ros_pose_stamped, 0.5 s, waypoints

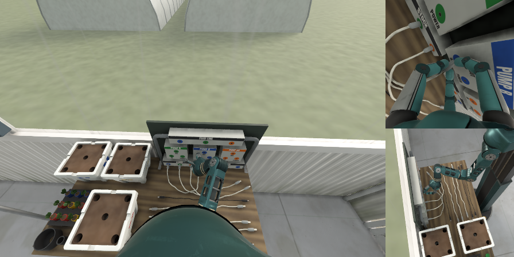R 504 -79 954, 69 4 -72, 40 -85 34, 15, tips 0 -11 154, 17 10 153, -15 9 153. Base. Camera 108 -8 1694, 67 -7 -74, -10 -100 0
pose: {position: {x: 0.5040, y: -0.0794, z: 0.9543}, orientation: {x: 0.891, y: 0.262, z: 0.362, w: 0.084}}
gripper: {position: 0.0155}
thumb: {thumb_x: 0.0000, thumb_y: -0.0113, thumb_z: 0.1536}
index: {index_x: 0.0170, index_y: 0.0098, index_z: 0.1528}
middle: {middle_x: -0.0149, middle_y: 0.0086, middle_z: 0.1534}
base: {forward: 0.0000, left: 0.0000, turn_left: 0.000}

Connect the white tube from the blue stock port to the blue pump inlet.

pose: {position: {x: 0.5105, y: -0.0801, z: 0.9560}, orientation: {x: 0.891, y: 0.262, z: 0.362, w: 0.085}}
gripper: {position: 0.0005}
thumb: {thumb_x: 0.0000, thumb_y: 0.0030, thumb_z: 0.1464}
index: {index_x: 0.0166, index_y: 0.0103, index_z: 0.1528}
middle: {middle_x: 0.0044, middle_y: -0.0016, middle_z: 0.1429}
base: {forward: 0.0004, left: 0.0000, turn_left: -0.001}
